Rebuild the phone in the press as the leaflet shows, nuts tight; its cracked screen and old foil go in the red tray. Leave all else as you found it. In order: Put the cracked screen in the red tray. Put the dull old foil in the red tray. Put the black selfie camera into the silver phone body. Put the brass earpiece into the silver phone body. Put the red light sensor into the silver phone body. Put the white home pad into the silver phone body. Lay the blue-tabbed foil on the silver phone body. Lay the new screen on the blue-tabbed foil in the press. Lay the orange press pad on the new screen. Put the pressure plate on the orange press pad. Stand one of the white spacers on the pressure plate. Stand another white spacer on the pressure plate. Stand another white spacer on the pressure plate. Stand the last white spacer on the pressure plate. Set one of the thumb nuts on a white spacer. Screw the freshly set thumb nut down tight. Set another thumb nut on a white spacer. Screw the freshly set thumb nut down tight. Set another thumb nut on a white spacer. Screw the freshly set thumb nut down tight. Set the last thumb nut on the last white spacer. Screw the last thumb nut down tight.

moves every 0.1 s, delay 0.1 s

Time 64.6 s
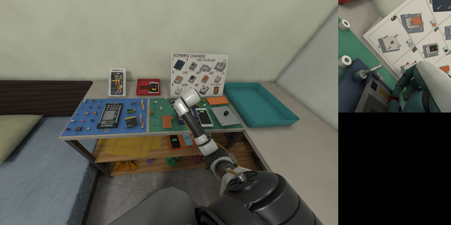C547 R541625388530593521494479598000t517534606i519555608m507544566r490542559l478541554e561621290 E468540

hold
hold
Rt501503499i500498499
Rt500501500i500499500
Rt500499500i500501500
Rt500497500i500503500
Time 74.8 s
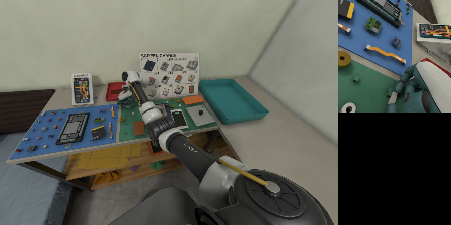C547 R443631377500600500400500498010t517529607i518564608m506544567r490541560l479540554e499592309 E468540

R502461498
R511454492502499500500
R523455485504498500500
R534467479507497500500
R541476475509497500500
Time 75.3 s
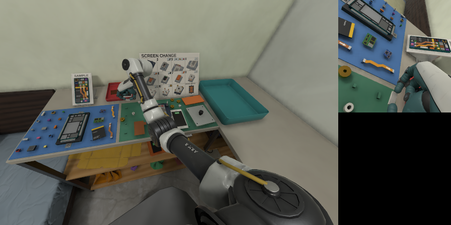C547 R449612374500600505400500496010t517529607i518564608m506544566r490542559l478541554e500593309 E468540

R547485472509496500500
R549487471509495501500
R550489471510495501500
R551489470510496501500
R550490470510496501500
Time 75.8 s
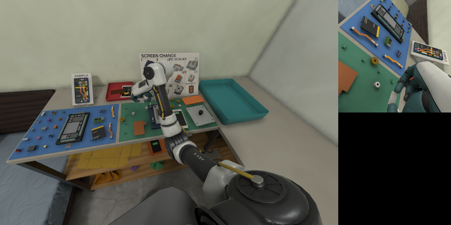C547 R473604361497597523401499489010t517529607i518564608m506544566r490542559l478541554e516610303 E468540

R550492471510495501500
R544501474509495501500
R538513477507496501500
R529525481505497501500
R516536488
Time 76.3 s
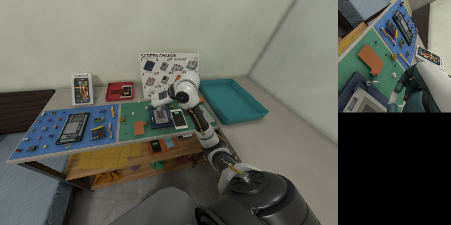C547 R495606349493592539402500483010t517529607i518564608m506544566r490542559l478541554e558615299 E468540

R505543494
R499537498
R499524499
R500510499501500500500
hold
